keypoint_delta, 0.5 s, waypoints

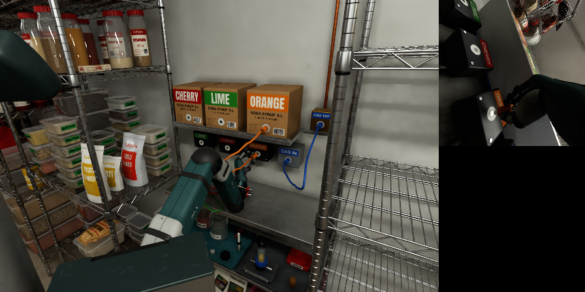R 132 471 1026, 73 -25 64, -44 -88 16, 13, tips 16 30 124, 24 56 125, 6 60 125. Base. Camera 1513, -2 37 93, 100 4 0

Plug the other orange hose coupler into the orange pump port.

R506500508493489503505511499t501521493i498489496m500490496 B500500500
